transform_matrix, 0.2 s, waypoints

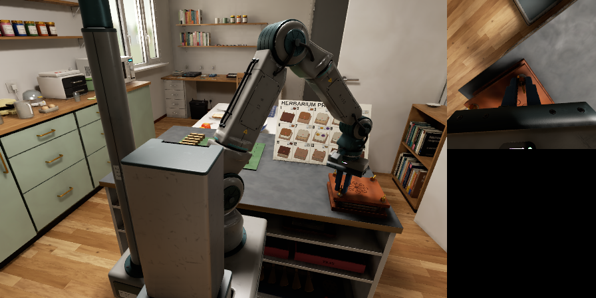R 337 -357 87, 0 0 -100, 50 87 0, 14. Base. Camera -454 -163 560, 88 24 -42, 26 -96 -1
matrix: -0.868 0.497 0.003 0.337 0.497 0.868 -0.003 -0.357 -0.004 -0.001 -1.000 0.087; gripper: 0.014
base: 0.000 0.000 0.000

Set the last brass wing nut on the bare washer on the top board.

matrix: -0.868 0.497 0.004 0.336 0.497 0.868 -0.003 -0.357 -0.005 -0.001 -1.000 0.080; gripper: 0.000
